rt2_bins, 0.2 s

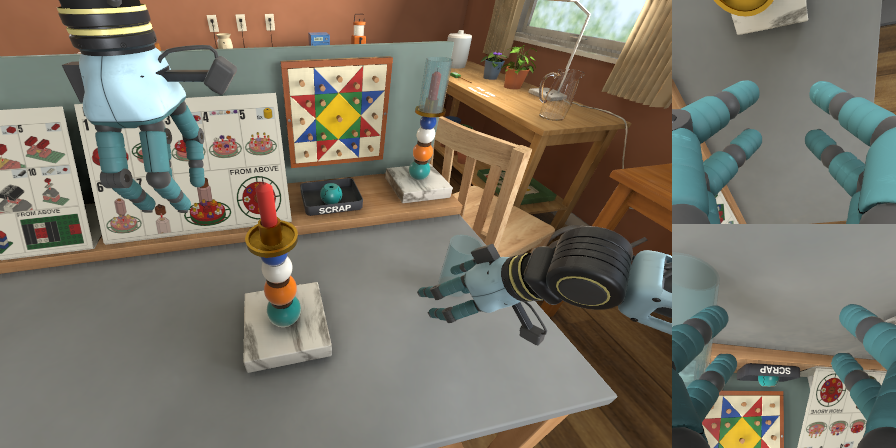R 444 -273 87, 57 27 -77, -42 91 1, 69, tips 19 -42 131, 19 43 131, -19 42 131, -19 -42 131. L 461 98 325, 1 0 -100, -98 18 -1, 31, tips 18 24 131, 19 -23 131, -19 -23 131, -19 23 131. Base. Head -11 38. Camera 138 -18 504, 77 -16 -61, -20 -98 0

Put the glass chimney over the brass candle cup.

0 130 98 125 127 132 113 98 128 128 128 128 128 128 128 128 128 128 128 128 121 156 124 128 128 157 186 128 128 128 128 128 128 128 128 128 128 128 128 128 128 128 128 128
